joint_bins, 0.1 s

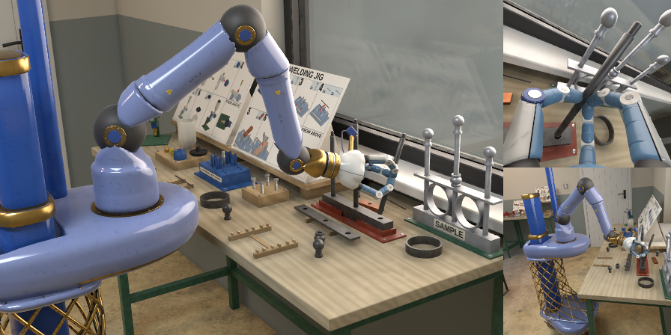R joints 30 47 13 121 -1 -61 79, 646 -192 139, 92 -29 -28, -30 -95 1, 5, tips 0 -16 132, 4 5 132, -7 5 131. Torso joints 526. Base. Camera -398 -1481 710, 44 84 -31, 88 -47 -5

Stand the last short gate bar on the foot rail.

128 129 128 128 128 127 128 0 128 128 128 128 128 128 128 128 128 128 128 128 128
